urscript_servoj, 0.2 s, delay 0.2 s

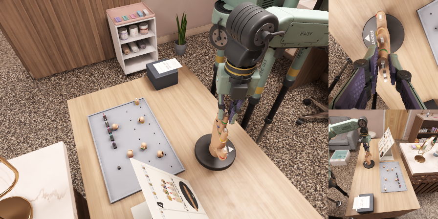R joints -108 110 68 106 64 104 119, 500 333 220, 0 0 -100, 84 -55 0, 15. Torso joints 611. Base. Camera 815 594 658, -30 -61 -74, -88 47 -3
servoj([-1.8882, 1.9150, 1.1914, 1.8435, 1.1256, 1.8153, 2.0732])
rq_move(223)
set_torso([0.611])
set_base([0.000, 0.000, 0.0000])

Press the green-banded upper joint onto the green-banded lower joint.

servoj([-1.8915, 1.8910, 1.2134, 1.8706, 1.1504, 1.7943, 2.0650])
rq_move(255)
